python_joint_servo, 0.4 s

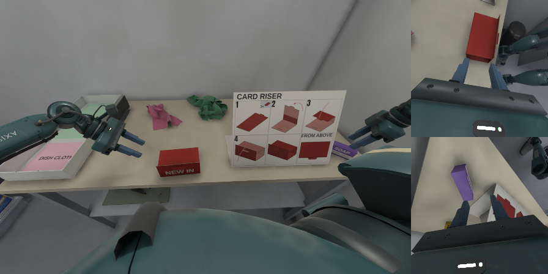R joints 81 106 -93 69 -69 77 -77, 247 -697 112, 20 15 -97, -59 81 0, 48. L joints 80 43 -88 88 -59 65 112, 479 88 131, -15 -65 -74, -97 24 0, 46. Torso joints 398. Base. Head -20 46. Camera 105 -28 507, 66 -24 -72, -34 -94 0
right.servo_j([1.422, 1.857, -1.625, 1.212, -1.208, 1.338, -1.341])
right.gripper.move(0.048)
left.servo_j([1.400, 0.742, -1.532, 1.541, -1.026, 1.140, 1.955])
left.gripper.move(0.046)
torso.move(0.398)
base.move(0.000, 0.000, 0.000)
head.move(-0.348, 0.798)

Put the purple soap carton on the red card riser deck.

right.servo_j([1.392, 1.651, -1.744, 0.833, -1.063, 1.297, -1.512])
left.servo_j([1.399, 0.743, -1.532, 1.542, -1.026, 1.139, 1.954])
